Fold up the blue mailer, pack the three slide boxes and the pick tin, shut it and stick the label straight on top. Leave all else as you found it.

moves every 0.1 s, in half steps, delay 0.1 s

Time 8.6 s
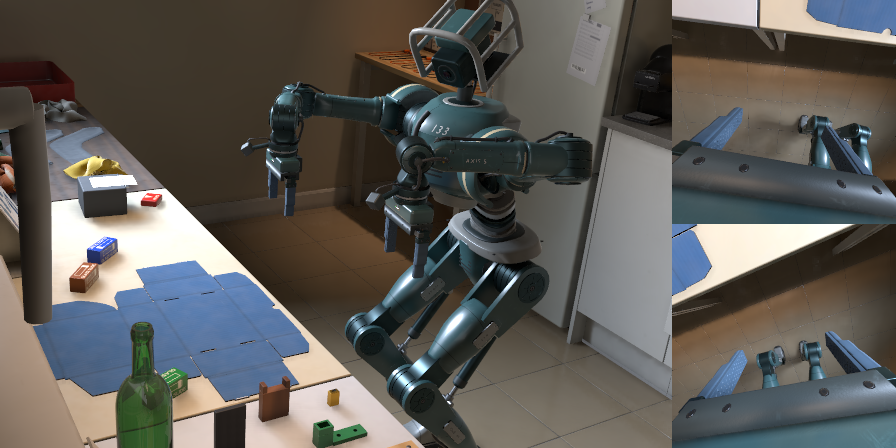C522 R482684716500600500463500593110e487638791 L546670612500600501463500593110e620616623

hold
R500496500 L500496500
R500486500e500486500 L500486500e500486500
R500470500e500470500 L500470500e500468500
R500456500e500456500 L500456500e500456500
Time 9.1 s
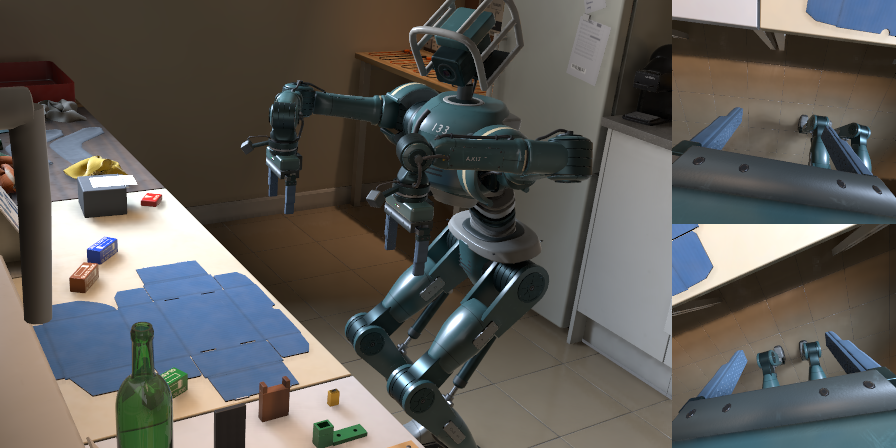C522 R482682716500600500463500593110e487637791 L546668612500600501463499593110e620615623

R500448500e500452500 L500448500e500452502
R500448500e500454500 L500448500e500454502
R500454500e500458500 L500454500e500458500
R500458500e500456500 L500458500e500458500
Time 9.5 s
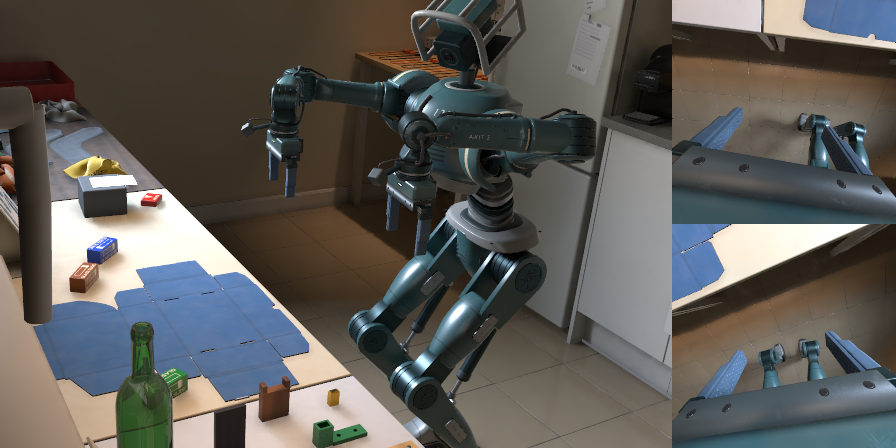C522 R482671716500600500463500593110e487628791 L546657612500600501463500593110e620606623

R500460500e500456500 L500460500e500458500
R500460500e500458500 L500460500e500458500
R500460500e500460500 L500460500e500460500
R500460500e500462500 L500462500e500462500
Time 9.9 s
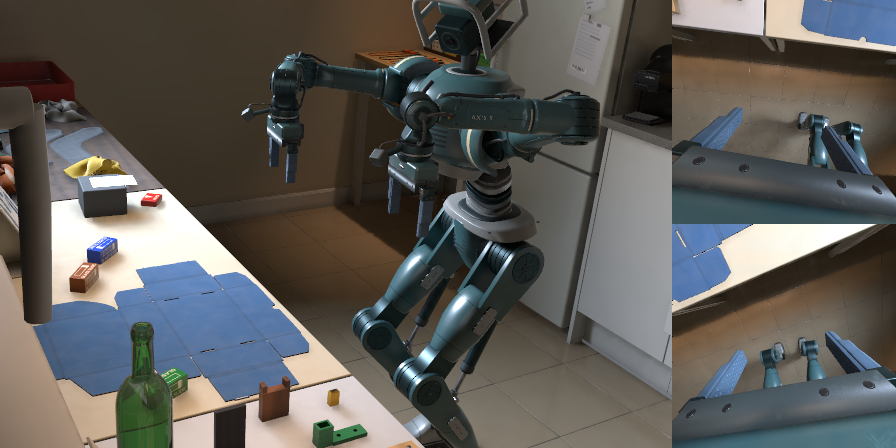C522 R482663716500600500463500593110e487618791 L546650612500600501463500593110e620597623

R500462500e500462500 L500462500e500462500
R500464500e500462500 L500464500e500462500
R500472500e500468500 L500472500e500466498
R500486500e500480502 L500486500e500478498
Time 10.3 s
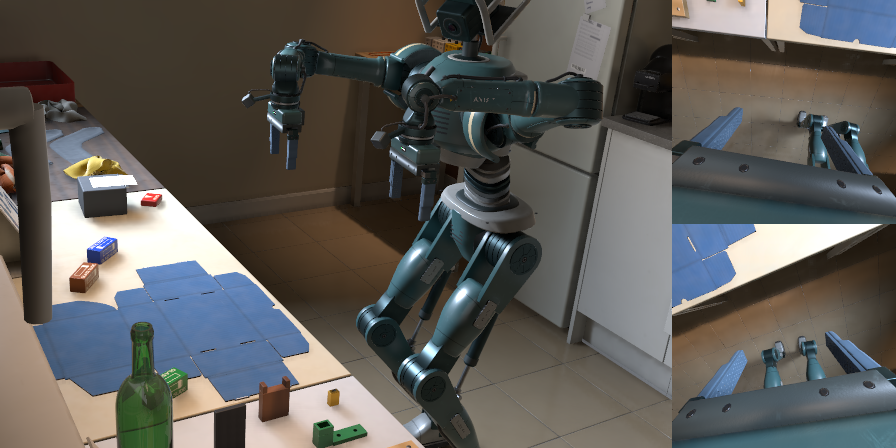C522 R482654716500600500463500593110e487610791 L546641612500600501463500593110e620589623

hold
hold
hold
hold
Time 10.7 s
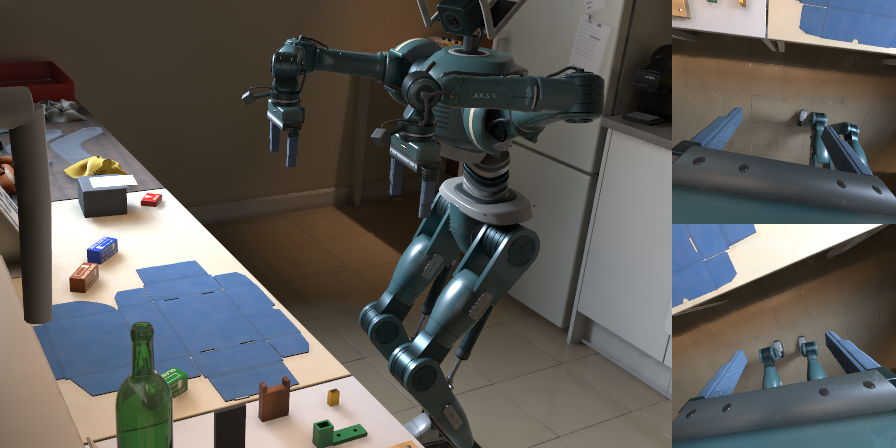C522 R482654716500600500463500593110e487608791 L546640612501600501463500593110e620586623

hold
B503502501
B510507502
B520513504
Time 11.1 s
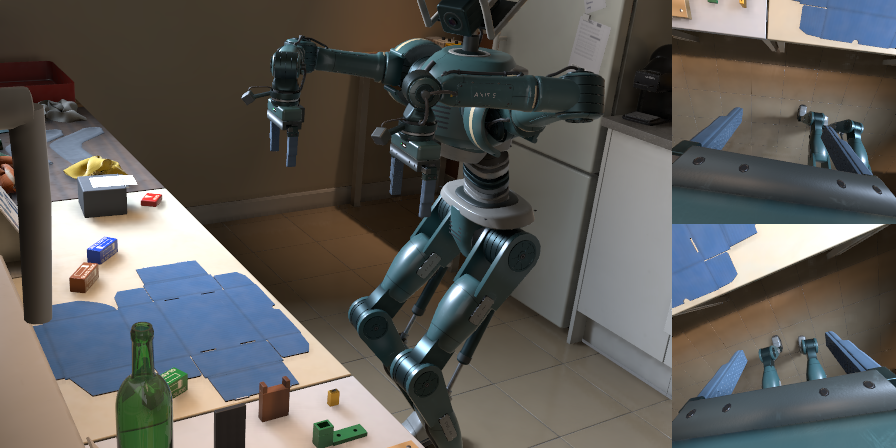C522 R481653716499600499462500593110e487608791 L546640612500600500463500593110e620586622

B528519506
B536524508
B542528510
B548531511
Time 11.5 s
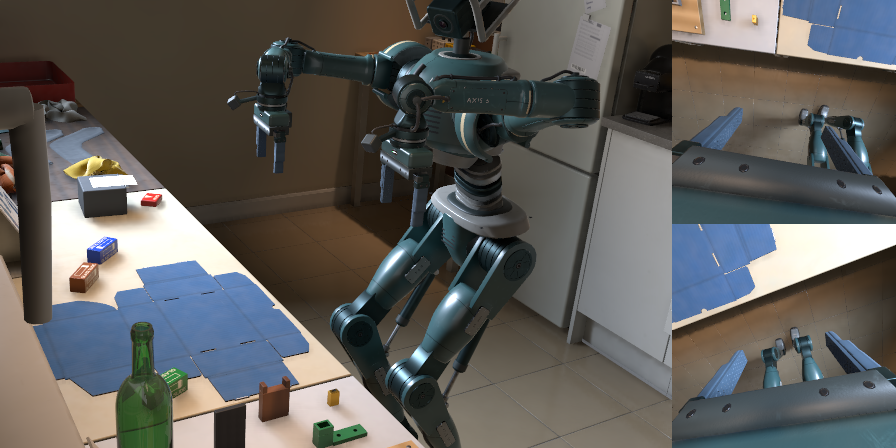C522 R474653701499600499461500592110e479608778 L540640598500600500461500592110e615586612

B552534512
B555537512
B556538513
B556538513
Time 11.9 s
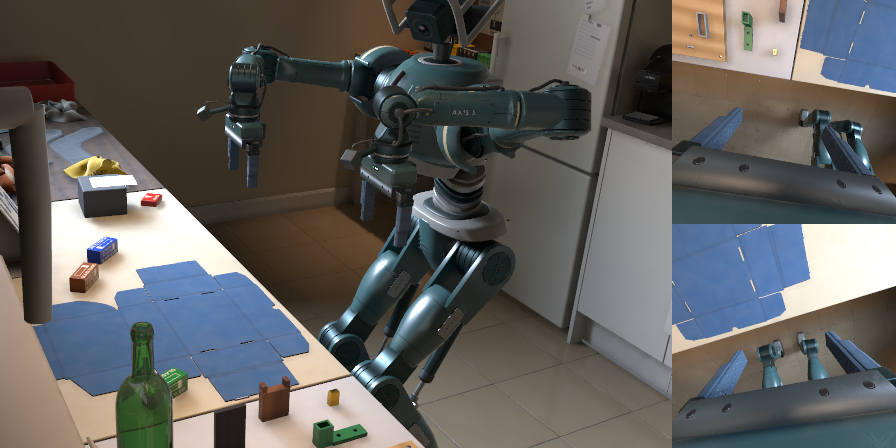C522 R462653678500600500458500591110e463608753 L531640577500600501458500591110e605586591

B554536512
B552534511
B548532511
B542528510
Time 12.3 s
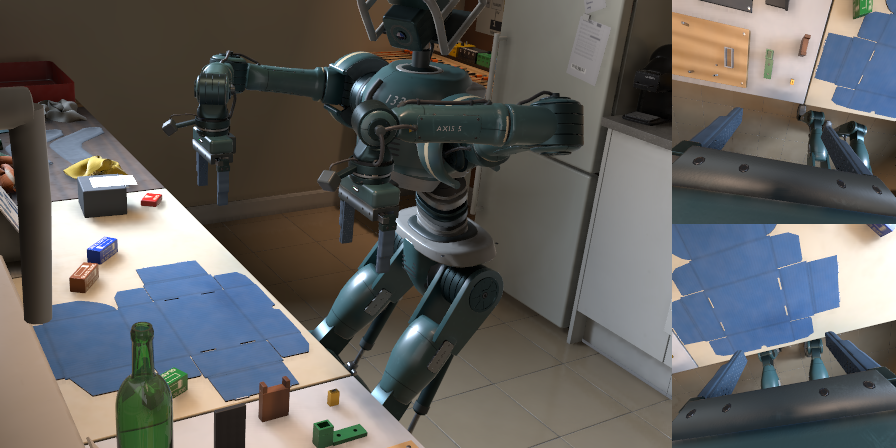C522 R448653647500600500454500589110e448608725 L521640549500600501455499589110e595586569

B535524508
B528518506
B520513505
B511507503
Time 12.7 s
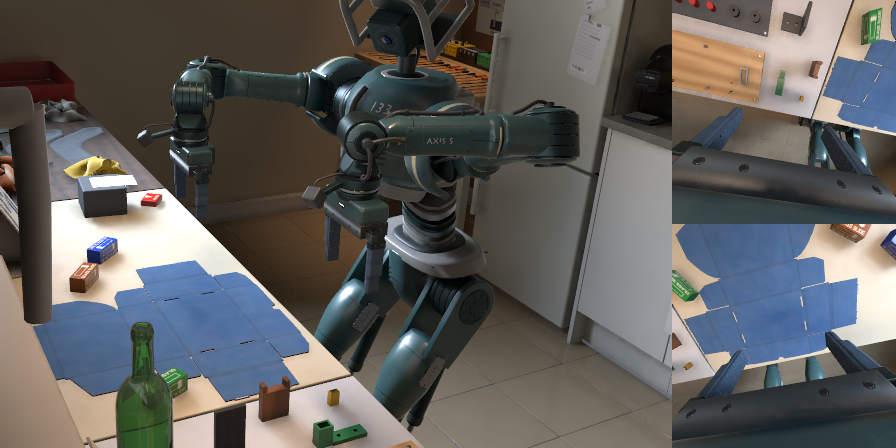C522 R440653629500600500452500588110e438608705 L516640533500600501453499588110e589586553

hold
hold
hold
hold
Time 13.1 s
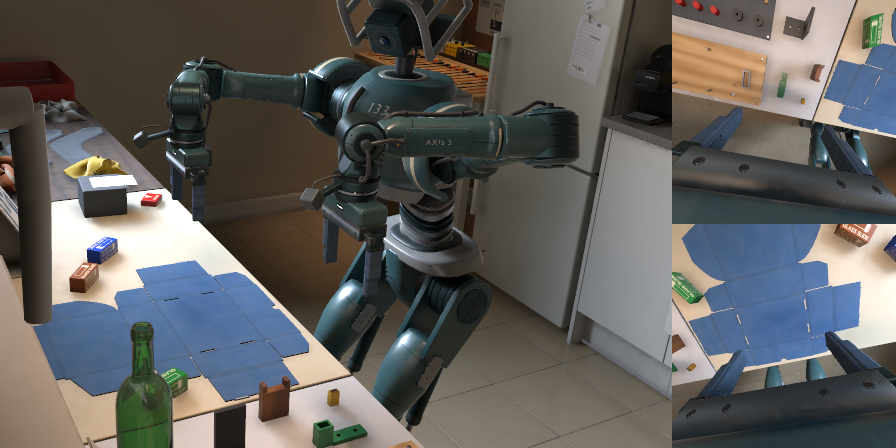C522 R440653627500600500452500588110e436608702 L516640532500600501452500588110e588586550

hold
R469532521500496498500
R437564542498492496470
R422582552498490496500
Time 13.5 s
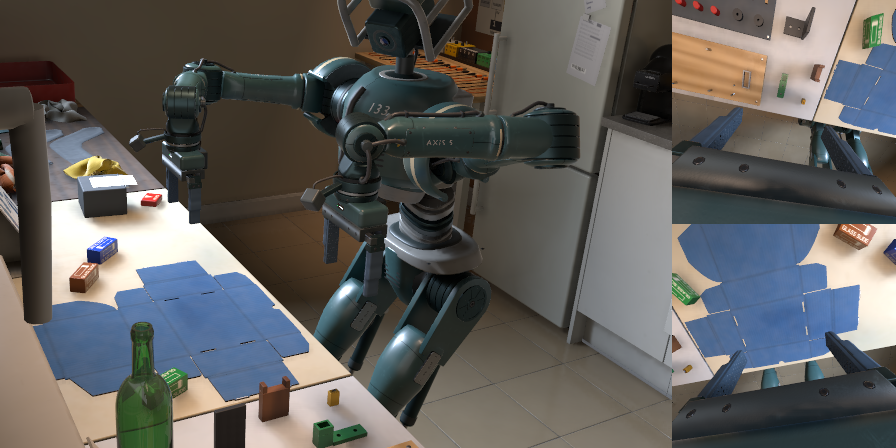C522 R436658630500600500450501587110e436609704 L516640531500600501452499588110e588586550

R425578550498490496500
R433574546498490496500
R437572544498488498500
R445572538498488498500
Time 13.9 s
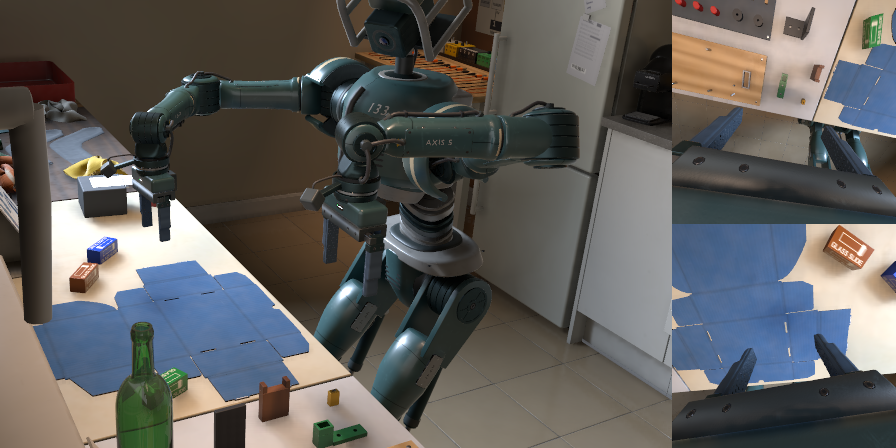C522 R420674640504600498444504583080e434618714 L516640531500600501452500588110e588586550

R457570529496490496500
R473568519498494498500
R488564508
R498540502500498500500
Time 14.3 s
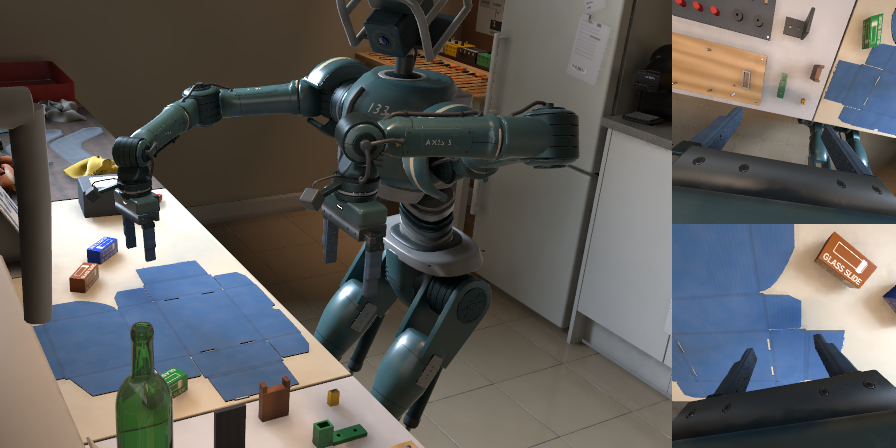C522 R412689645506600497439506579080e434625718 L516640531500600501452500588110e588586550

R500514500
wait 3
R500500500
L502500500
L504500500502496502500
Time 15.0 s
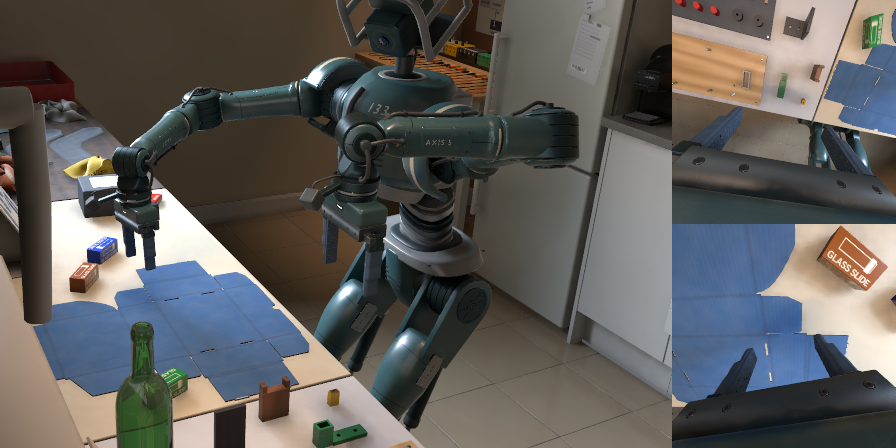C522 R412692645506600497438506579080e435627717 L516640531500600501452500588110e588586550

L508502500504492502500
L512502498508486504500
L516504500510484506500e520516501
L518506501512480506500e524520501
